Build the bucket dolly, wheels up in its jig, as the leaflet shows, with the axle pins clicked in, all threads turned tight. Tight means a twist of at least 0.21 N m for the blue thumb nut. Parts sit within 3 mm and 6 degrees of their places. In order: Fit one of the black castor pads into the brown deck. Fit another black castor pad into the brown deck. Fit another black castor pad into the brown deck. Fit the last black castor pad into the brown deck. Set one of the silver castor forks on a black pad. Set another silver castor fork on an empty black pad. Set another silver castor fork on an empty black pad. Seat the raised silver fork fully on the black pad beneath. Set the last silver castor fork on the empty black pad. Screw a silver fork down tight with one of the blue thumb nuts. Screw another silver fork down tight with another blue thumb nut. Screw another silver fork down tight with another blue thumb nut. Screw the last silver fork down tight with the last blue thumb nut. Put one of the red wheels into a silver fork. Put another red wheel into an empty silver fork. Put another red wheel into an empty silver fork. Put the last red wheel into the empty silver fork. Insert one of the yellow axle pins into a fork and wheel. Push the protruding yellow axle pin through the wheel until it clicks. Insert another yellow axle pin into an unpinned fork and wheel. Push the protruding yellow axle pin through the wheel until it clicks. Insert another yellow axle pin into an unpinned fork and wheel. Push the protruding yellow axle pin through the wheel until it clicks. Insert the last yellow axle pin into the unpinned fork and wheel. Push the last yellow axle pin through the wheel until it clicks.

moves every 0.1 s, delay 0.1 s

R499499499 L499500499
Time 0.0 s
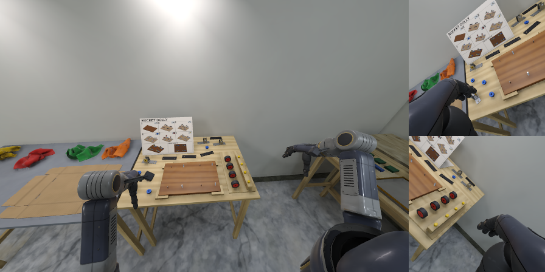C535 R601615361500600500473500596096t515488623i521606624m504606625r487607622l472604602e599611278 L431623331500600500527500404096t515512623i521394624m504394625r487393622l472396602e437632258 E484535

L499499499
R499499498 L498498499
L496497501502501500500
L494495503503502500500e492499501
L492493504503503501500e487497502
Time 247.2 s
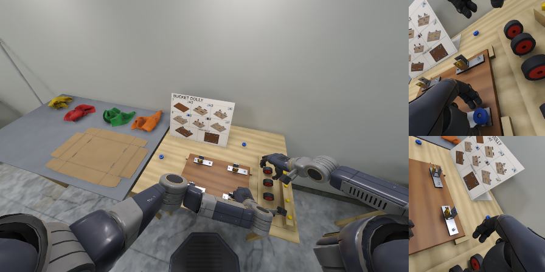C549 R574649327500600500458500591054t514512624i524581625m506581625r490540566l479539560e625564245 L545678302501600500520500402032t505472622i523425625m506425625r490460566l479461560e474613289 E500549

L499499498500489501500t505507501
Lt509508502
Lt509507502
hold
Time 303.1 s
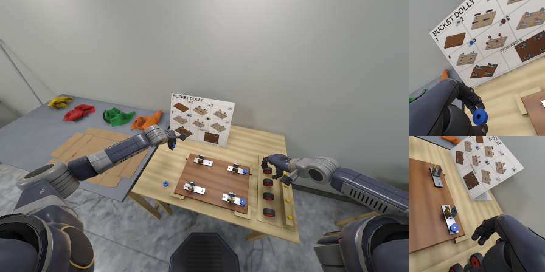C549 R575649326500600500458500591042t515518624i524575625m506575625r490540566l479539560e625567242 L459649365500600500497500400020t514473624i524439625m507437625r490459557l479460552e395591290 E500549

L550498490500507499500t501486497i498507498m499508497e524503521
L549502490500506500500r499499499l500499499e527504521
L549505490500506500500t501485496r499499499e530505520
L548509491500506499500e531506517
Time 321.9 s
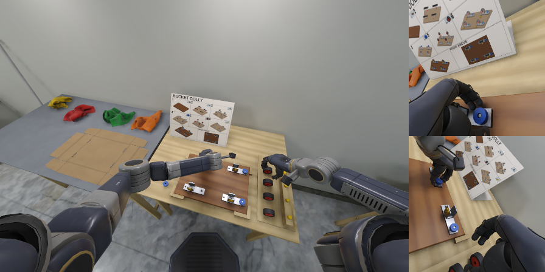C549 R574649326500600500458500591042t515518624i524575625m506575625r490540566l479539560e625567242 L505678356500600501525501403037t515479624i524428626m506427625r490459566l479461559e440607302 E500549

hold
Lt500499500i500503500m500501500
Lt500496500i500506500m500505500
L500499499500502500500i500506500
L500499499500504500500t499496500i500506500m500505500
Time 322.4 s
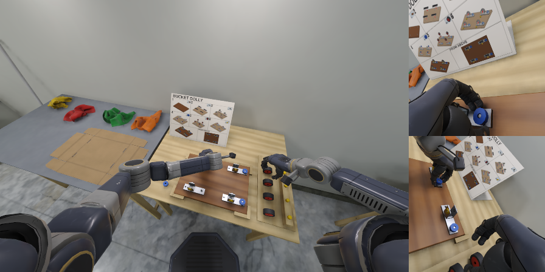C549 R574649326500600500458500591042t515518624i524575625m506575625r490540566l479539560e625567242 L505678356500600501524501403030t516476624i524433626m506431625r490460566l479461560e439607302 E500549

L500500499500504500500t499496500i500506500m500505500
L499500499500503500500i500506500m500505500
L499500499500503500500t500496500i500501499m500505500
L499500498500503500500t501493498i499506498m500503498r500500499
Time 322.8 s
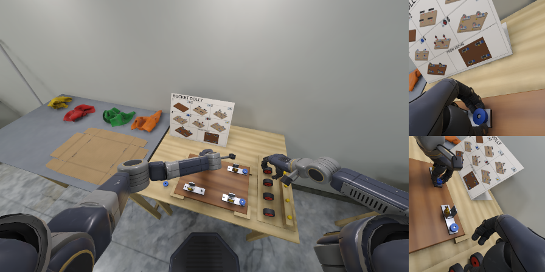C549 R574649326500600500458500591042t515518624i524575625m506575625r490540566l479539560e625567242 L505678356500600501519501402023t515474624i524436626m506436626r490460566l479461560e438607302 E500549

L499500498500504500500t502479494i498512496m500508496r500500497l500500498
L499500498500508500500t502476492i498515495m500510495l501500497
L499500499500513500500i497515495m500511496r500500497e488496502
L499499499500517500500t502475491i497517494m499512495r500500497l501499497
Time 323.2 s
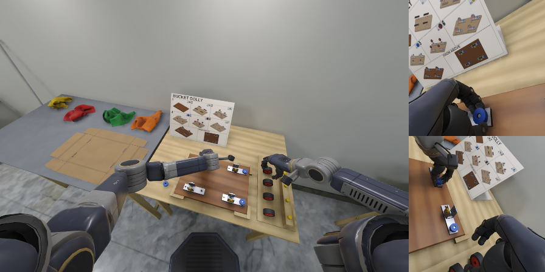C549 R574649326500600500458500591042t515518624i524575625m506575625r490540566l479539560e625567242 L505678356499600501507501400020t516471624i524436626m506437624r490460563l479461557e435607302 E500549

L500499498500518499500t502471489i497519494m499512495r500500497
L500499498500518499500t500468487i497521492m500513494r500500497l500500498
L500499498500518500500r500500497l500500498
L500499498500518500500i496521492l500500498e489490504
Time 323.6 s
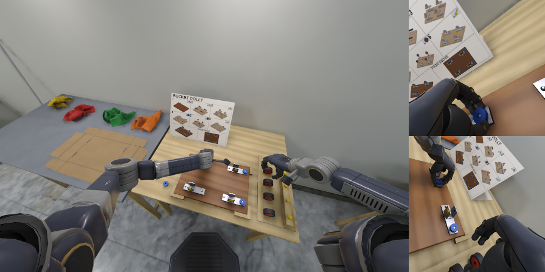C549 R575649326500600500458500591042t515518624i524575625m506575625r490540566l479539560e625567242 L505678356500600501480501402018t520470624i525436626m506438624r491460560l479461554e428605301 E500549

L500499498500519500500t496469487r500499497l500499498
L501499498500519500500
L502499497500518500500t492470487m500511495l500499499
L502499497499519499500t490470487r499499499l500499499
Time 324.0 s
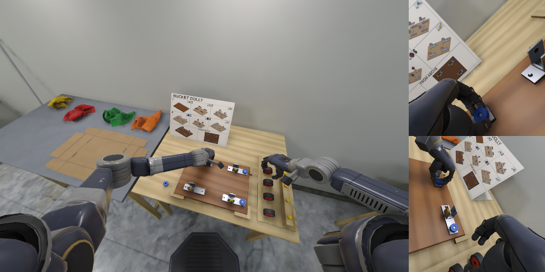C549 R575649326500600500458500591042t515518624i524575625m506575625r490540566l479539560e625567241 L504678356499600501455500411016t525469623i525436626m505440624r491459557l479460552e424600303 E500549

L502499496499519499500e495482510
L502499496500519500500t487471487i495522492m501509496r499499499l500499499e499480512
L502499495500519500500e501478512
L502499495500514500500t484471487i496523491m501508496r500499499
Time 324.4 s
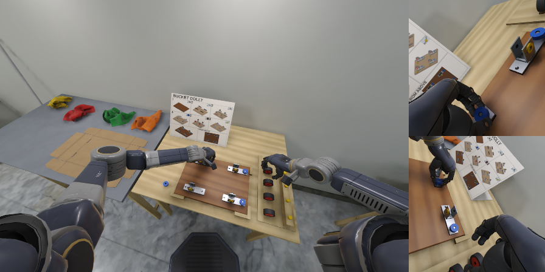C549 R575649326500600500458500591042t515518624i524575625m506575625r490540566l479539560e625567241 L504679356500600500434500425015t526468623i524435626m505441624r490458556l478458551e422593307 E500549

L503499495500507499500
L503499495t482471487i497524490
hold
Lt488473488i496521492m500507496
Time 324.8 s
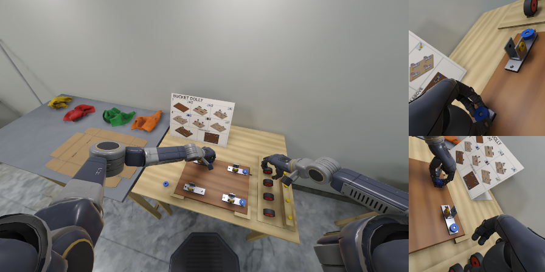C549 R575649326500600500458500591042t515518624i524575625m506575625r490540566l479539560e625567241 L504679356500600501430501428015t526469623i526436626m505442624r490457556l478458551e422591308 E500549

Lt493488497i497509498m501503499
L503498495t500501500i499499500m500499500
L503498494499493500500t500502500i500498500m501498500
L503499494499479500500t499503500i500498500m500497500
L503499495500469500500t499504500i500497500m500496500e509530486
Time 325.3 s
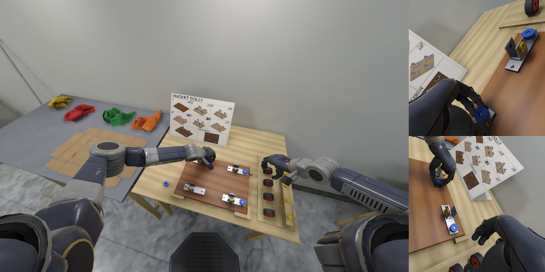C549 R575649326500600500458500591042t515518624i524575625m506575625r490540566l479539560e625567241 L504679356500600500437500422019t527470623i525432626m504440624r490457556l478458551e422596305 E500549

L503498496500462500500t496509500i499492499m501489500r500501502l500501501e518528488
L502499498500458500500t493507501i499493499m501488501r500502506l501502505e527523492
L501499500501457500500t492505501i499497499m502489500r500501504l500501504
L499499501501460500500t494502501i499501500m502496501r500502504l501502504
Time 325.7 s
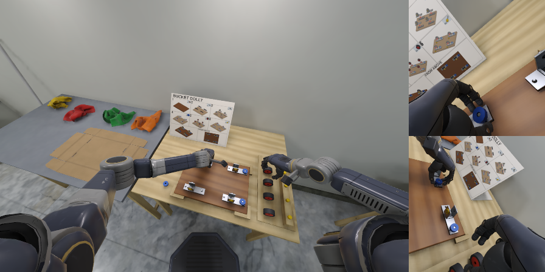C549 R575649326500600501458500591042t515518624i524575625m506575625r490540566l479539560e625567242 L505678355500600499489499401037t521478624i524425626m505427625r490459559l478460554e432606302 E500549

L498500500501475500500t496500500m501501500r500501505l501502503
Ll501501503
Lt498500500m500502500r500499503
Ll500500501
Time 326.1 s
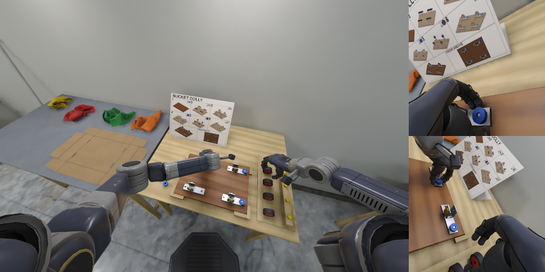C549 R574649326500600500458500591042t515518624i524575625m506575625r490540566l479539560e624567242 L505678356500600500518500402037t516479624i523427626m506427625r490460565l479461558e437608301 E500549

Lr500500501l500500501
Li500502500l500500501
L500499500500501500500t500495500i500506500m500505500
L501499500500502500500i500506500e501495503
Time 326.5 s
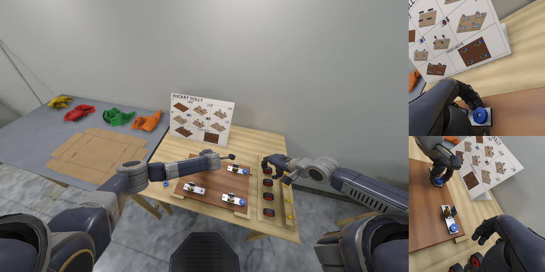C549 R574649326500600500458500591042t515518624i524575625m506575625r490540566l479539560e625567242 L505678356500600500518500402035t515478624i523429626m506428625r490460566l479461559e438608301 E500549

L500499500500503500500t500495500i500506500m500505500
L500499500500503500500t500496500i500506500m500505500
L499500499500503500500t500496500i500506500m500505500
L499500499500504500500t500499500i500506500m500505500
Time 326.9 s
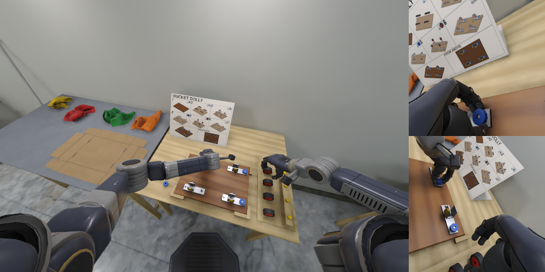C549 R574649326500600500458500591042t515518624i524575625m506575625r490540566l479539560e625567242 L505678356500600500513500401023t515474625i524436626m506435625r490460566l479461559e437607302 E500549

L499500498500504500500t500493498i500505498m500503498
L499500498500503500500t501479493i498510496m499508496r500499498l500499498
L499500498500507500500t503467487i497516493m499514493r500500497l501500497
L499500498500514500500t503466486i497518493m499515493r500500497l501499497
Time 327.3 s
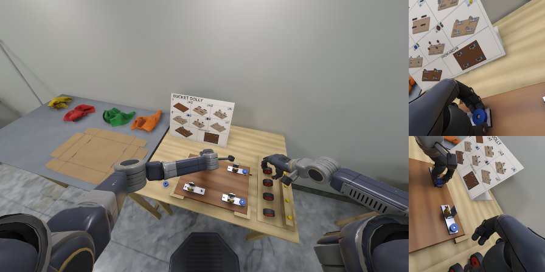C549 R574649326500600500458500591042t515518624i524575625m506575625r490540566l479539560e625567242 L505679356500600500506500400020t517471624i523437625m506436625r490459564l479461557e435607301 E500549

L499499498500518500500m500516493r500500497l501499497
L499499498500519499500t500468487i497519493m500515494r500500497e484493502
L499499498500520499500t497469487r500500497l500500498
L500499498500520500500m500514494r500500497l500500498
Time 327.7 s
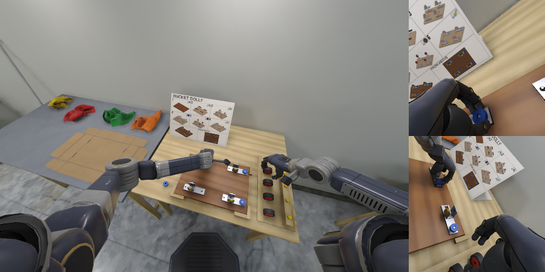C549 R574649326500600500458500591042t515518624i524575625m506575625r490540566l479539560e625567242 L505679356500600501478501402018t523470624i523436626m506438624r490460560l479460554e428605302 E500549

L500499498500520500500t493469486i498521492m500513494l500500498
L500499497500520500500t491469486r500499497l500499498
L501499497500520500500
L501499497500520499500t490470487l500499499e493482510
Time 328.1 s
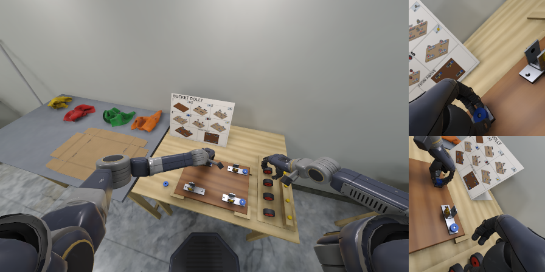C549 R575649326500600500458500591042t515518624i524575625m506575625r490540566l479539560e625567241 L505679356499600501452500412017t523469623i523436626m505439624r490459557l479459552e424601303 E500549

L502499497499520499500t489470487r499499499l500499499
L502499496499521500500
L503499496500516500500t487470486m501510495r500499499
hold
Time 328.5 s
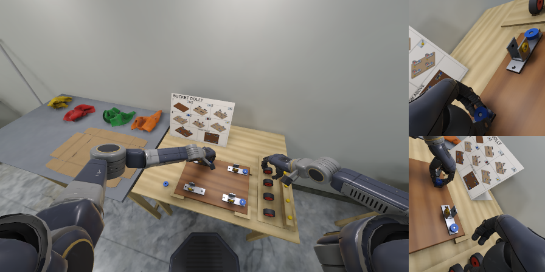C549 R575649326500600500458500591042t515518624i524575625m506575625r490540566l479539560e625567241 L504679356500600500431500428016t525469623i523435626m504441624r490458556l478458551e422592307 E500549

Lt484470486i498523491m501508496r500499499
L503499495
Lt486471487i497522492
Lt495487496i497510497m501504498
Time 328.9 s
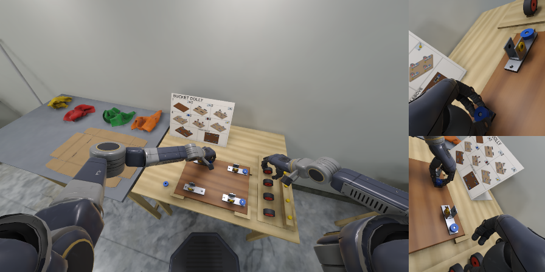C549 R575649326500600500458500591042t515518624i524575625m506575625r490540566l479539560e625567241 L504679356500600501431500428015t525468623i526435626m504441624r490457556l478458551e422592307 E500549

L503498495t500501500i499499500m501500500
L503498495500494500500t500502500i499498500m500498500
L504498494500481499500t498503500i499498500m500497500
L504498495500471499500t498504500i499497500m500496500e508527487
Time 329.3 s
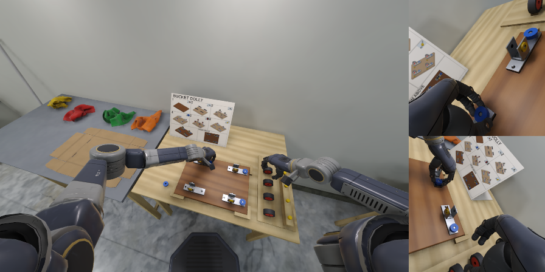C549 R575649326500600500458500591042t515518624i524575625m506575625r490540566l479539560e625567241 L504678356499600501441500420020t525471623i524432626m504438624r490457556l478458551e422597305 E500549

L503498497500467499500t496508500i499493499m501490500r500501502l500501502e516523490
L503499498500466500500t494507501m501489500r500501503l500501503
L501499499500466500500t493505501i500497500m502490501r500502507l501503504
L499500500501473500500t494502501m502496501r500500505l501502505
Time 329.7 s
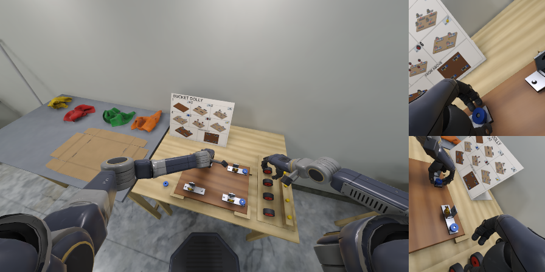C549 R574649326500600501458500591042t515518624i524575625m506575625r490540566l479539560e625567242 L505678355500600500486500401037t519478624i524426625m505426625r490459559l478460554e430606301 E500549

L498500500501487500500i500501500m501500501r500500503l500500503
Lt498500500m500502500r500500502l500500503
Lr500500502
Lt499500500m500501500r500500502
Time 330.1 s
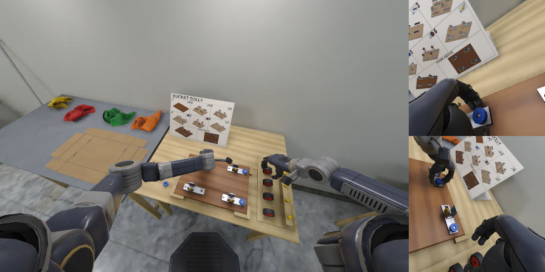C549 R574649326500600500458500591042t515518624i524575625m506575625r490540566l479539560e625567242 L505678356500600500498500400037t516479624i524427626m506427625r490459564l478461558e432607301 E500549

L500499499t499495500i500505500m500505500r500501502l500500502
L501499500500502500500r500501502
L501499500500503500500t500495500i500505500m500505500
L500500500500503500500t500496500i500506500m500505500
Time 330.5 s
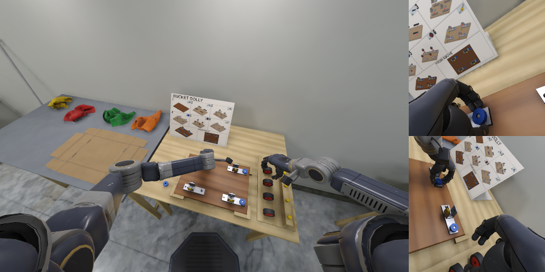C549 R574649326500600500458500591042t515518624i524575625m506575625r490540566l479539560e625567242 L505678356500600500495500400028t515474624i524432626m506432625r490460566l478461560e432607301 E500549

L499500499500504500500t500496500i500505500m500505500e498496503
L499500499500504500500t500501500i500506500m501500500
L499500499500503500500t500494499i500503499m500503499
L499500499500503500500t501481494i499509497m500509496r500499498l501500498
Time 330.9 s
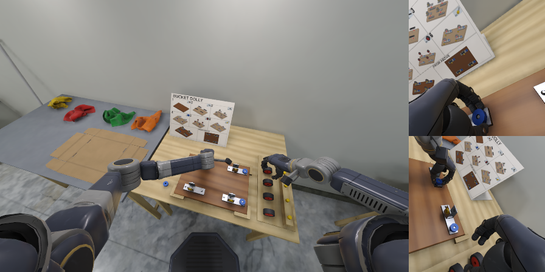C549 R574649326500600500458500591042t515518624i524575625m506575625r490540566l479539560e625567242 L506678356500600500490500401024t515473625i524436626m506434625r490460566l478461560e431606302 E500549

L499500498500507500500t503469489i498514495m499515494r500500497
L499499498500513500500t502475491i498512496m500512495r500500497l501499497
L499499499500516499500m500512495r500500497
L499499499500517499500i498512496m500513495r500500497l501500497
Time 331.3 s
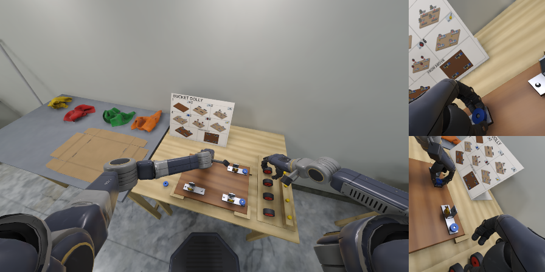C549 R574649326500600500458500591042t515518624i524575625m506575625r490540566l479539560e625567242 L505679356500600500474500404019t518470624i524437625m506435625r490460563l479460557e428605301 E500549

L500499498500518500500t500473490i497514495m500514495r500500497l500500498e490489505
L500499498500518500500t498471488i497516494m500515494r500500497l500500498
L500499498500517500500t498468486i497517494m500516493r500500497l500500498
L500499498500517500500t497469486l500499498
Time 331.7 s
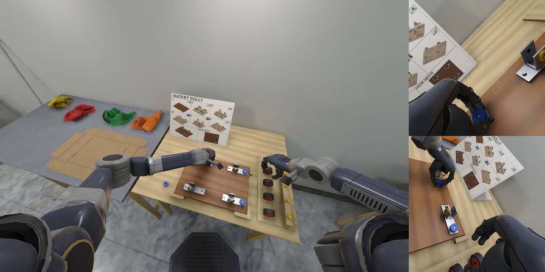C549 R575649326500600500458500591042t515518624i524575625m506575625r490540566l479539560e625567242 L505679355500600500449500414017t520469624i523437625m505436625r490460559l479460554e424600303 E500549

L499499498500518500500t496469487m500516493r500499498l500499498e496481511
L499499498500518499500t494470487l500499498
L499499498500514499500
Lt491471486i498517493r499499499l500499499
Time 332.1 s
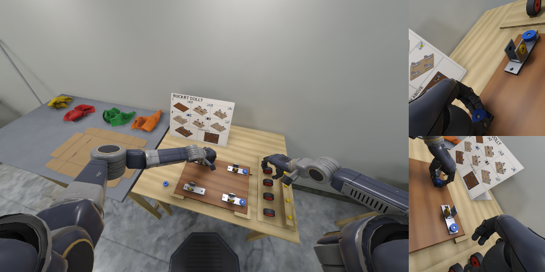C549 R575649326500600500458500591042t515518624i524575625m506575625r490540566l479539560e625567241 L505678355500600501430501428016t523468624i523437625m505437624r490459557l478459552e422593307 E500549

hold
Lt489471487r499499499
hold
Lt495485495i499509497m501507497
Lt500499500i500500501m500501500
Lt500501500i500499500m500499500
Lt499502500i500498500m500497500
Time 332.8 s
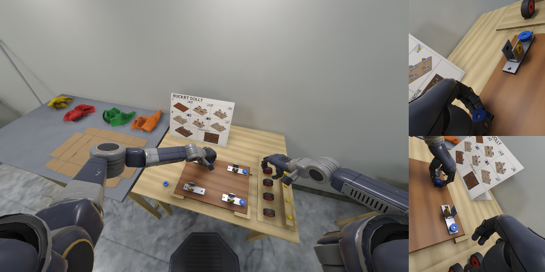C549 R575649326500600500458500591042t515518624i524575625m506575625r490540566l479539560e625567241 L505678356500600501429501429019t525469624i523435626m505436625r490458556l478458551e422592307 E500549

Lt499503500i500497500m500497500
Lt497509500i500492500m500492500r500500502l500501501
Lt495511501i500491500m501489500r501503503l500500503
Lt494509501m501492500r500502506l500501503
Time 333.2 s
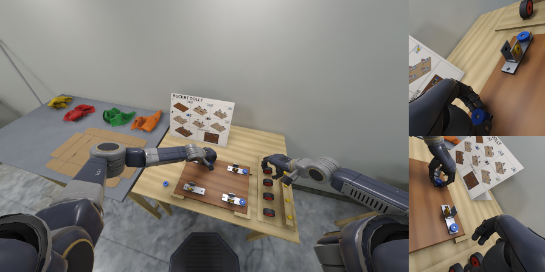C549 R574649326500600500458500591042t515518624i524575625m506575625r490540566l479539560e625567242 L505678355500600501429501429034t521477624i523428626m505427625r490459558l478459552e422592308 E500549

Lt495505500i501497500m501497500r500501504l501502506
Lt496502500r500500503
L499495499r500500502l500500503
L499489499r500500502l500500502
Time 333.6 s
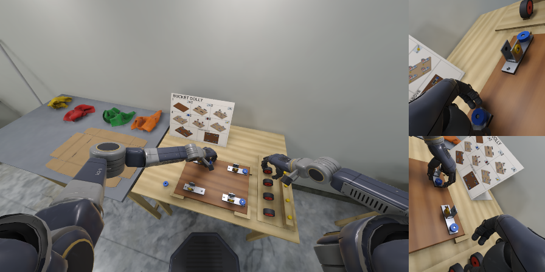C549 R574649326500600500458500591042t515518624i524575625m506575625r490540566l479539560e625567242 L505678355500600501429501429042t516482624i524425626m506424625r490460563l478461558e422592308 E500549

L497480498r500500502
L494471496500499500500r500500502e488483503
L483470491500497500500
L467479484500493500500
